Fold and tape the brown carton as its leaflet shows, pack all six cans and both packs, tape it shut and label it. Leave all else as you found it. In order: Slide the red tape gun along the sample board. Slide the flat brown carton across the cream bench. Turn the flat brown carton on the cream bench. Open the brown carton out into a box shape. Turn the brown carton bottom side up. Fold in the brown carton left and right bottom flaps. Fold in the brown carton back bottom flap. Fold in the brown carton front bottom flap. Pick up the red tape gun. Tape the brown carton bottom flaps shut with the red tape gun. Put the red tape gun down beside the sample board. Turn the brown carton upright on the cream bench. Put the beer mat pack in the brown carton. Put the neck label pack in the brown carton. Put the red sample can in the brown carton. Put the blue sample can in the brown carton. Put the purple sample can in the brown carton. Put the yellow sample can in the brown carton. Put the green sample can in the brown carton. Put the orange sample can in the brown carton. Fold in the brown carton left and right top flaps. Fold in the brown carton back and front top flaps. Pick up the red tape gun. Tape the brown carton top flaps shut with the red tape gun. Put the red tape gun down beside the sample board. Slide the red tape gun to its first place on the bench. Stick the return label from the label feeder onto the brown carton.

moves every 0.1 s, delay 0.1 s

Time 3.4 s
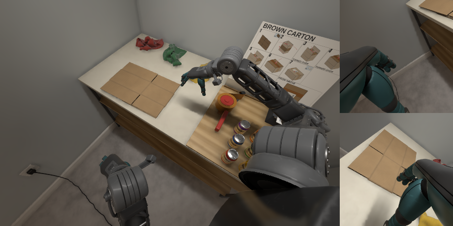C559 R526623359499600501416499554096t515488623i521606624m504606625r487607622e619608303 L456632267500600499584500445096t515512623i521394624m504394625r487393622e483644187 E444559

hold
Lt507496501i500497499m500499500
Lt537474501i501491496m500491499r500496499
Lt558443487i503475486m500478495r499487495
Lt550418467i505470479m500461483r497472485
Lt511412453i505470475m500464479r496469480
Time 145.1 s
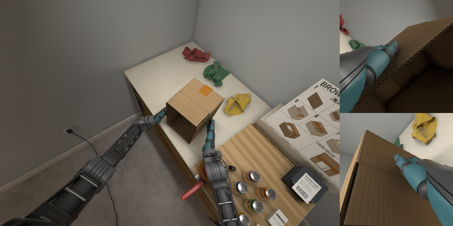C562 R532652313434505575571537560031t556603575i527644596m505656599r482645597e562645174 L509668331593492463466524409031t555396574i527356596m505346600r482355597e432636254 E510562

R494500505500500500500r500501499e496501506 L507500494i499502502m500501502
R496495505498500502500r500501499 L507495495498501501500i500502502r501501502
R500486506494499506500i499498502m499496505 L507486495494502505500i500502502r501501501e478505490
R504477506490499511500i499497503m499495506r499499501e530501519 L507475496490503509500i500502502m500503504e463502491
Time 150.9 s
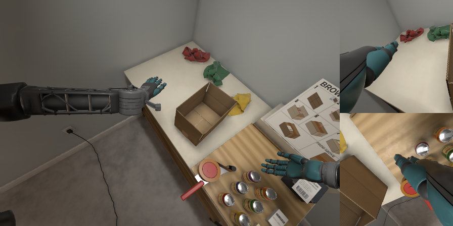C562 R588618271424530557528595486029t556603575i527643597m505653602r482645597e608623167 L479627333511597520482522404028t555396574i526359600m505346602r483355597e383558275 E510562

R505491484502498498500 L485493496508504504500
R502497495 L495498499
hold
hold
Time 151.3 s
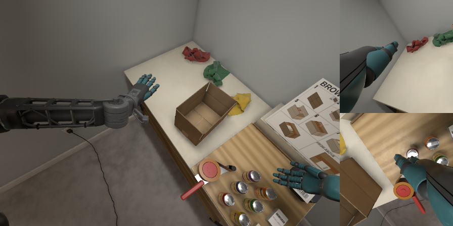C562 R590615265423531556531595489029t556603575i527643597m505653602r482645597e608622163 L473624332508595530476531408028t555396574i526359600m505346602r483355597e378560272 E510562

Lt501500500i500500499
Lt514511507i500506506m500504504r500504504
Lt523538524i499517515m501516513r501529519
Lt509568541i498526518m501531520r504580515
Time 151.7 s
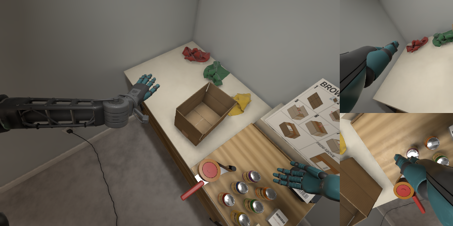C562 R590615265423531556530595489029t556603575i527643597m505653602r482645597e608622163 L473624332508595529476530408030t563401578i526364606m505349604r483358600e378559272 E510562

Lt471588544i498525515m502534518r507597476
Lt442581527i499517509m501530511r506570449
Lt449552509m501518504
Lt475525498
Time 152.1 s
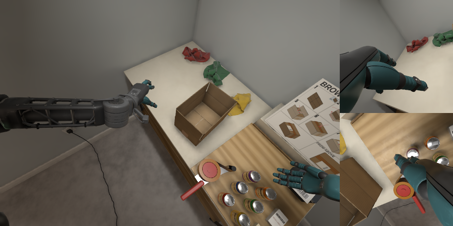C562 R590615265423531556530595489029t556603575i527643597m505653602r482645597e608622163 L473624332508595529476530408091t535497626i524393624m506388625r490459576e378559272 E510562

Lt489509497r500500495
Lm500501500 B500500499
B499499493
B498498483
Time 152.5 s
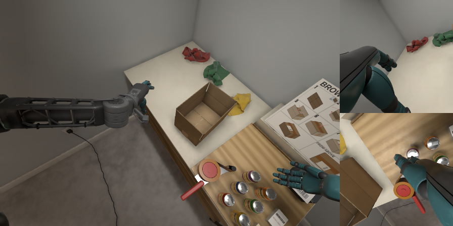C562 R590615265423531556530595489029t556603575i527643597m505653602r482645597e608622163 L473624332508595529476530408096t516512623i524394624m507394626r490460566e379560272 E510562

B496497471
B495495460
B494493450
B493492441
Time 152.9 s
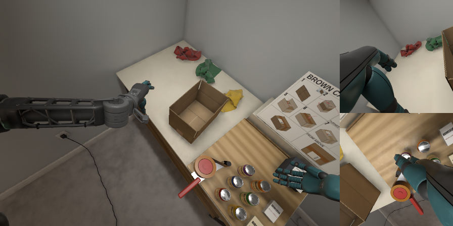C562 R590615265423531556530595489029t556603575i527643597m505653602r482645597e608622163 L473624332508595529476530408096t515512623i524394624m507394626r490460566e379559272 E510562

B492492433
B492490426
B492488421
L501500500501500500500 B493487418
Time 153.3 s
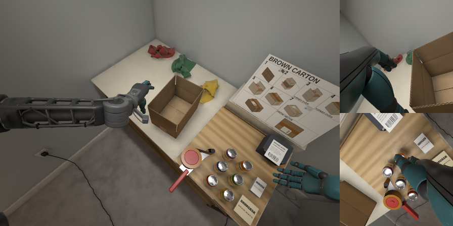C562 R590615265423531556530595489029t556603575i527643597m505653602r482645597e608622162 L473624332508595529476530408096t515512623i524394624m507394626r490460566e379559272 E510562

B493487416
B493487415
L499500500 B494486416
B496486419
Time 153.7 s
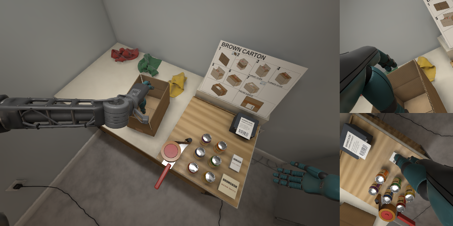C562 R590615265423531556530595489029t556603575i527643597m505653602r482645597e608622163 L473624332508595530476531408096t515512623i524394624m507394626r490460566e379560272 E510562

B497487423
B497488429
B498489436
B499491445
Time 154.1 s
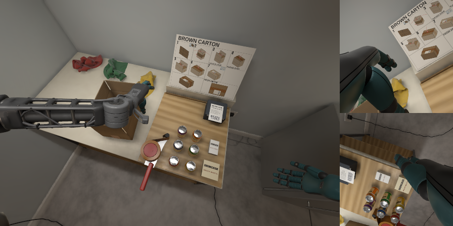C562 R590615265423531556530595489029t556603575i527643597m505653602r482645597e607622160 L473624332508595530476531408096t515512623i524394624m507394626r490460566e381560274 E510562

B500493454
B500494465
B500496476
B500498487
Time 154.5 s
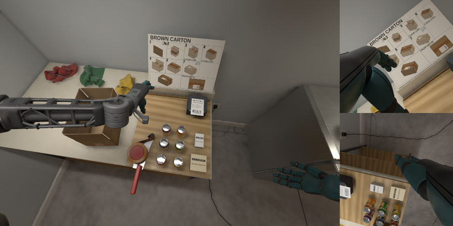C562 R590615265423531556530595489029t556603575i527643597m505653602r482645597e607622163 L473624332508595530476531408096t515512623i524394624m507394626r490460566e378560272 E510562

hold
hold
hold
hold
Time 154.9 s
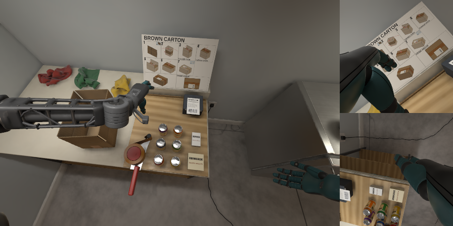C562 R590615265423531556530595489029t556603575i527643597m505653602r482645597e608622163 L473624332508595530476531408096t515512623i524394624m507394626r490460566e378560272 E510562

hold
hold
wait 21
L511507490499500500500
L523515479498499500500
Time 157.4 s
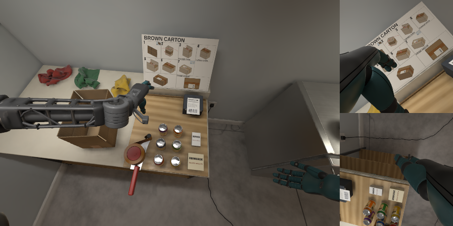C562 R590615265423531556530595489029t556603575i527643597m505653602r482645597e608622163 L474625331508595530476531408096t515512623i524394624m507394626r490460566e379560273 E510562

L536523468497498501500e532509526
L542527463496498501500e543512530
L545529460495498501500e551515531
L545529459495497501500e555517528
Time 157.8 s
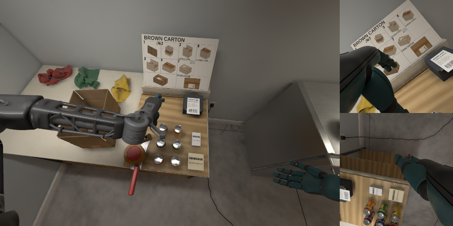C562 R590615265423531556530595489029t556603575i527643597m505653602r482645597e608622163 L490635316506597525478525406096t515512623i524394624m507394626r490460566e395565284 E510562

Re500501500 L544530459494497501500e558522523
L544530460494497501500e558526517
L545529461494497501500e559529511
L544533460493497501500e558530506
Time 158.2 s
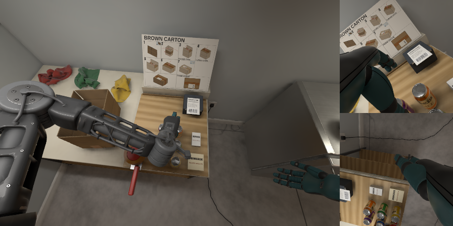C562 R590615265423531556530595489029t556603575i527643597m505653602r482645597e608622163 L511649298503599516483516403096t515512623i524394624m507394626r490460566e419575292 E510562

L543532460493497501500e557530500
L542534462493497501500e555532494
L540537464493497501500e552535488
L536540467493496501500e545534485
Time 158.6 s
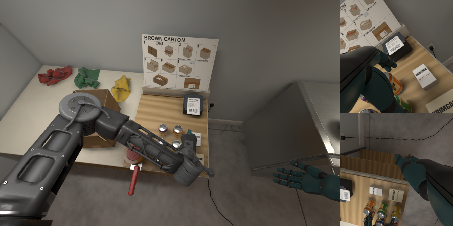C562 R590615265423531556530595489029t556603575i527643597m505653602r482645597e608622163 L527664282501600506488506401096t515512623i524394624m507394626r490460566e441588290 E510562

L528539474494497501500e535529484
L520533482495498501500
L510520491
L503508497
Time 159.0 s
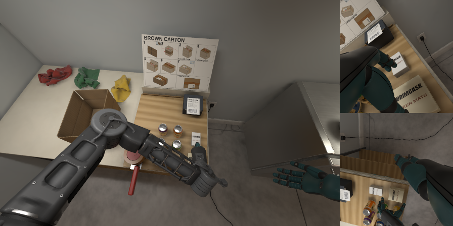C562 R590615265423531556530595489029t556603575i527643597m505653602r482645597e608622163 L535675276500600500490500400096t515512623i524394624m507394626r490460566e452598285 E510562

hold
hold
hold
hold
hold
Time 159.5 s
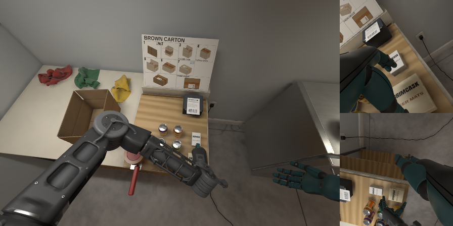C562 R590615265423531556530595489029t556603575i527643597m505653602r482645597e608622163 L535675276500600500490500400096t515512623i524394624m507394626r490460566e452598284 E510562

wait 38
L500508499
L499515498
L499521497
L499523498
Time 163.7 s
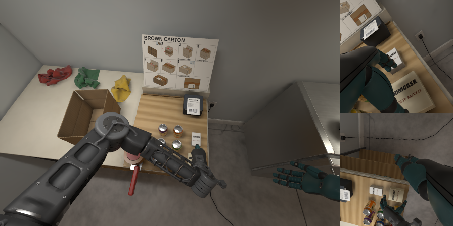C562 R590615265423531556530595489029t556603575i527643597m505653602r482645597e608622163 L534681275500600500490500400096t515512623i524394624m507394626r490460566e453601283 E510562

L499523499e503509495
L499521500
L500517500
L500513500e498511494
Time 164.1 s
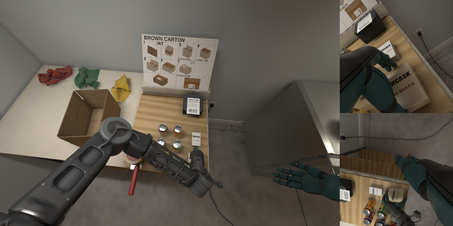C562 R590615265423531556530595489029t556603575i527643597m505653602r482645597e608622163 L534689275500600500490500400096t515512623i524394624m507394626r490460566e454604281 E510562

L500507500
L500503500
hold
Lt500490502i500508502m500506500
Lt500489502i500514501m500512500
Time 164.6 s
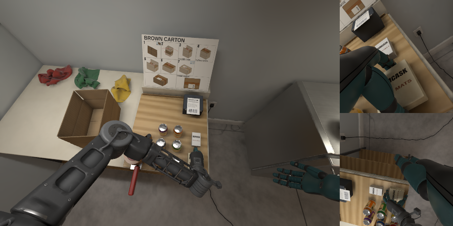C562 R590615265423531556530595489029t556603575i527643597m505653602r482645597e608622163 L534690275500600500490500400096t515512623i524394624m506394625r490460566e453606280 E510562

hold
Lt500495500i500503499m500510500
Lt500501500i500497500m500505500
Lt500499500i500503500m500501500
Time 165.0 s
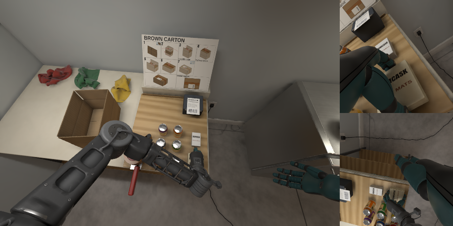C562 R590615265423531556530595489029t556603575i527643597m505653602r482645597e608622163 L534690275500600500490500400084t515503624i524404625m506404625r490460566e453606280 E510562

Lt500491501i499508501m500504500r500500499
Lt500482501i499512501m500508500r500500497
Lt501476501i499513501m500512500
Lt501478501r500500497
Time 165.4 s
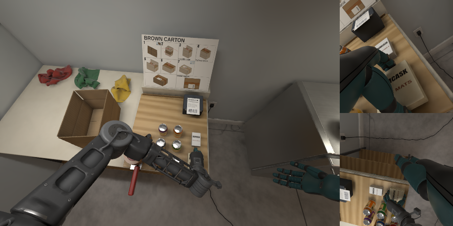C562 R590615265423531556530595489029t556603575i527643597m505653602r482645597e608622163 L534690275500600500490500400079t515500625i524406625m506405625r490460563e453606280 E510562

Lt501477500i499515500m500512500r500500497
Lt501478500
Lr500500497
L499498500r500499497
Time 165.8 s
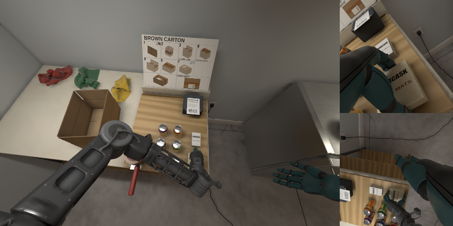C562 R590615265423531556530595489029t556603575i527643597m505653602r482645597e608622163 L534690275500600500490500400079t515500625i524407625m507406625r490460561e453606280 E510562

L497485501
L494468505m499510500r500499497
L487454510e481476517
L480447514500499500500e475471519
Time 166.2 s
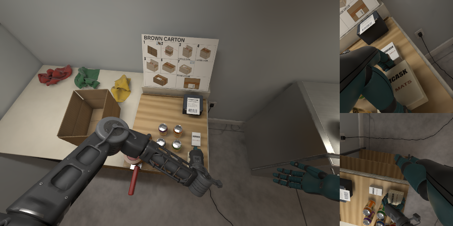C562 R590615265423531556530595489029t556603575i527643597m505653602r482645597e608622163 L531679277500600500490500400079t515501625i524407625m506407625r490458557e449601284 E510562

L471448517r500499499e466469519
L463453520500498500500e457470516
L455460522e449470512
L450465523499498501500e444473506
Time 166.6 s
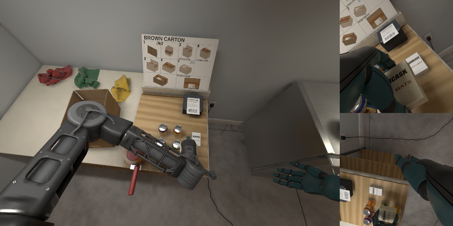C562 R590615265423531556530595489029t556603575i527643597m505653602r482645597e608622163 L515658285501600500492500400078t515501625i523407625m506407625r490457556e432589290 E510562

L447471524499498501500e440475500
L445475525500497500500e438475494
L443479525500497500500e437476487
L441482525e437476480
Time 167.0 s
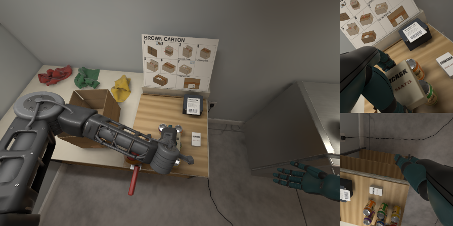C562 R590615265423531556530595489029t556603575i527643597m505653602r482645597e608622163 L492648295501600500496500400078t515501625i523407625m506407625r490457556e407579288 E510562

L441484525500498501500
L441485525500497501500
L441486525
L441487526500498500500e447487456
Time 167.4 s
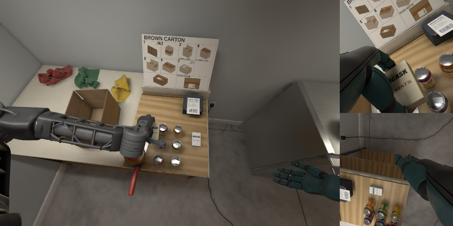C562 R590614265423531556530595489029t556603575i527643597m505653602r482645597e608622163 L471643304500600500498500400078t515501625i523407625m506407625r490457556e381571275 E510562

L440488526500498500500e452487453
L440489525500497500500e458489452
L439491525
L440491525500498500500
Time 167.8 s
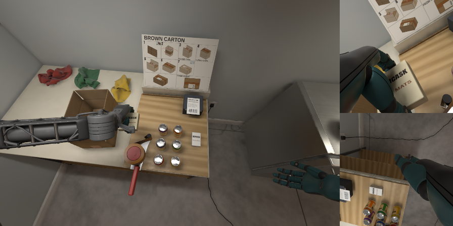C562 R590615265423531556530595489029t556603575i527643597m505653602r482645597e608622163 L446638314500600500501500400078t515501625i523407625m506407625r490457556e364568255 E510562

L439492526500498500500
L439492525501498500500
L439493525501498501500
L440494525
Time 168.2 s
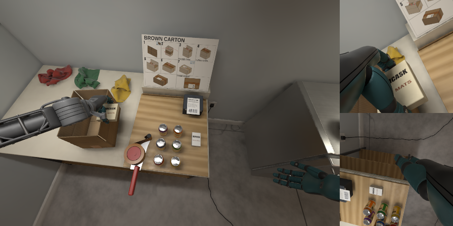C562 R590615265423531556530595489029t556603575i527643597m505653602r482645597e608622163 L421635324500600500504500400078t515501625i523407625m506407625r490457556e356568238 E510562

L440496525500499500500
L442498524500499500500
L451508521
L463518518
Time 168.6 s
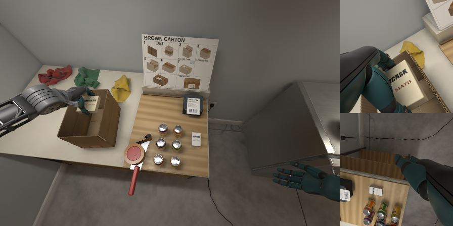C562 R590615265423531556530595489029t556603575i527643597m505653602r482645597e608622163 L398635333500600500505500400078t515501625i523407625m506407625r490457556e354568232 E510562

L478533514
L489542510
L496549507
L498550505e507505522
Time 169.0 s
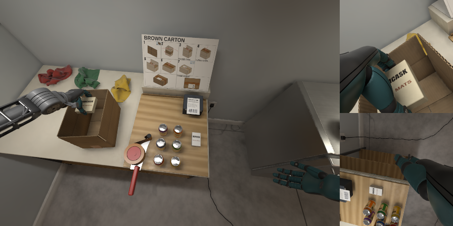C562 R590615265423531556530595489029t556603575i527643597m505653602r482645597e608622163 L392654338500600500505500400078t515501625i523407625m506407625r490457556e356569237 E510562

L499549503e509506523
L499546502e509506521
L499546500
L499544499
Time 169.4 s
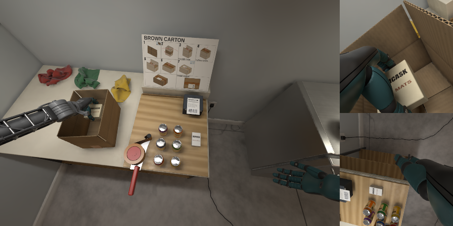C562 R590615265423531556530595489029t556603575i527643597m505653602r482645597e608622163 L391673339500600500505500400078t515501625i523407625m506407625r490457556e360572246 E510562

L500538499
L500531500
L500523500
L499517500
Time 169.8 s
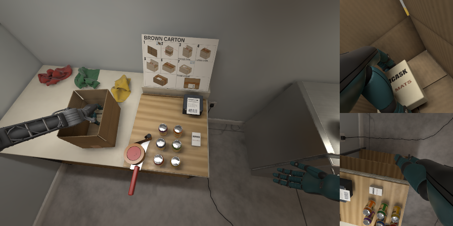C562 R590615265423531556530595489029t556603575i527643597m505653602r482645597e608622163 L391684339500600500505500400078t515501625i523407625m506407625r490457556e363577252 E510562

L500514500
L500513500
L501511500
L499509500
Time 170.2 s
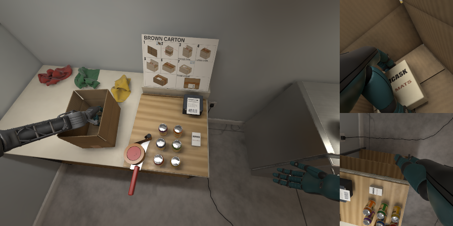C562 R590615265423531556530595489029t556603575i527643597m505653602r482645597e608622163 L391690339500600500505500400078t515501625i523407625m506407625r490457556e365580254 E510562

L499505500
hold
hold
L500500500t501483501i500510501m500507500
Lt500494501i500503501m500502500
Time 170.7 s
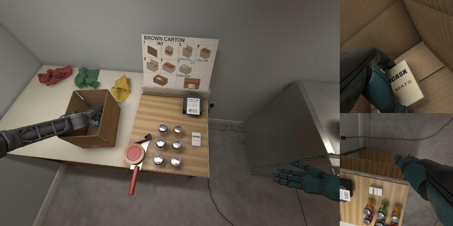C562 R590615265423531556530595489029t556603575i527643597m505653602r482645597e608622163 L391691339500600500505500400079t515501625i523407625m506407625r490457556e365581254 E510562

Lt500501500i500499500m500499500
Lt500503500i500497500m500497500
Lt500504500i500495500m500495500
Lt500506500i500495501m500493500r500502504
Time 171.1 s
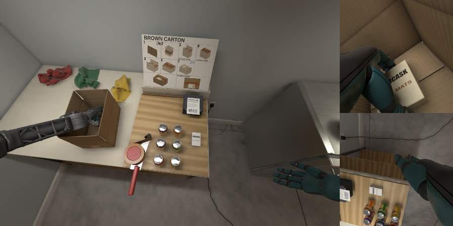C562 R590615265423531556530595489029t556603575i527643597m505653602r482645597e608622163 L391691339500600500505500400085t515504624i524404625m506404625r490457556e365581254 E510562

Li500495500m500495500r500501505
Lt500501500r500501505
L500499500r500501506
L500492500r500501505
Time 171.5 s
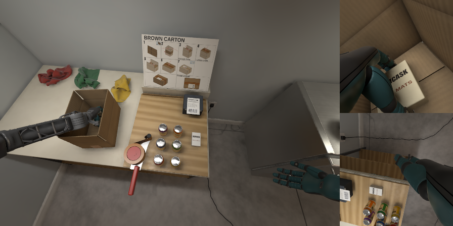C562 R590615265423531556530595489029t556603575i527643597m505653602r482645597e608622163 L391691339500600500505500400095t515508624i524399625m506398625r490459561e365581254 E510562

L500482500
L500470500
L500461499r500500501
L501452498e487480481
